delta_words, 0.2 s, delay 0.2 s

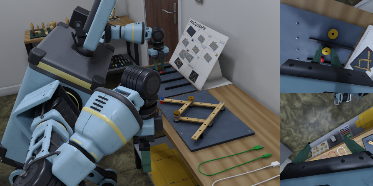R -20 513 613, 0 100 -1, 3 1 100, 110. L 61 718 1620, 0 100 1, 95 0 32, 27. Base. Camera 744, -4 48 88, 100 8 0

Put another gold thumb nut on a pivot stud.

R right 0 L right 10 up 60 near 19 ccw 6 close 27 B500500500
